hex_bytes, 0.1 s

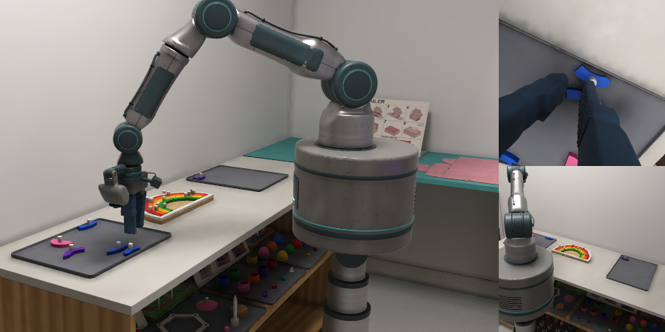R -306 505 1406, 1 100 0, -32 0 -95, 18. Base. Camera 1332, 0 23 97, 100 -2 0

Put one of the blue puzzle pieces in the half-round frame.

800800800800800800CBD82A876804
